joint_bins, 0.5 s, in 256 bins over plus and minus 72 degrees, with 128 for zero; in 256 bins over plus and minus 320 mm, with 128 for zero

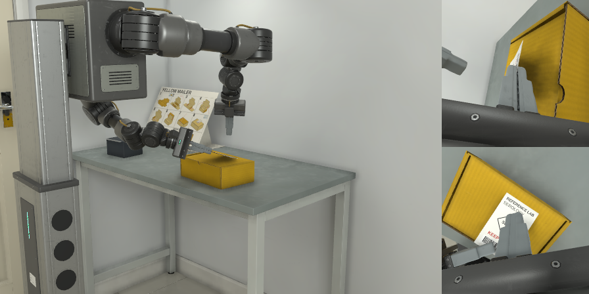R joints 85 10 -98 82 -67 -8 115, 574 -23 179, 14 20 -97, 72 -70 -4, 0. L joints 35 27 -96 105 35 -29 -39, 483 -12 117, 71 -64 -28, -37 0 -93, 0. Torso joints 827. Base. Camera -665 -1458 525, 63 75 -21, 77 -64 0

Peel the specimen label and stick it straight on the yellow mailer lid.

128 128 128 128 128 128 128 0 126 127 128 124 129 131 128 0 128 128 128 128
